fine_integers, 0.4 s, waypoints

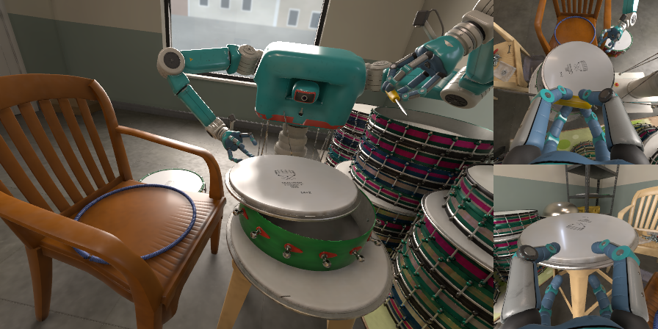R 406 -193 634, 68 73 -7, 46 -50 -73, 63, tips 0 -38 123, 39 0 123, 0 38 123, -39 0 123. L 567 127 911, 1 -63 -77, -72 -54 44, 18, tips 0 15 122, 15 0 122, 0 -16 122, -16 0 122. Camera 1123 -128 959, -88 -7 -46, -14 98 11
40611,-19307,63421,-17711,88,-11258,6344,0,-3846,12281,3891,0,12277,0,3838,12309,-3886,0,12287,56679,12748,91141,22916,-9677,3556,1759,0,1475,12210,1511,0,12212,0,-1624,12218,-1637,0,12204

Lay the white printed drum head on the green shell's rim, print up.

40887,-19155,63533,-17868,-116,-11215,6376,0,-3852,12278,3882,0,12283,0,3827,12316,-3934,0,12283,56691,12742,91117,22918,-9678,3558,296,-100,-725,10811,-1391,200,10207,-500,1574,9917,1660,200,9805
